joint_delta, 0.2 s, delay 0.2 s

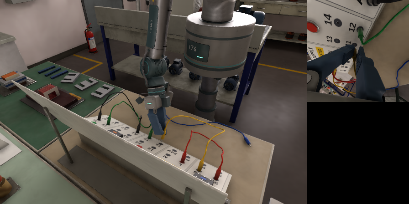R joints -12 66 100 -76 -23 -23, 586 216 882, 21 43 -88, -87 -33 -37, 11. Torso joints 405. Camera 917 609 1418, -48 -64 -60, -78 62 -4

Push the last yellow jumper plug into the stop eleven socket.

R503514485502494496489
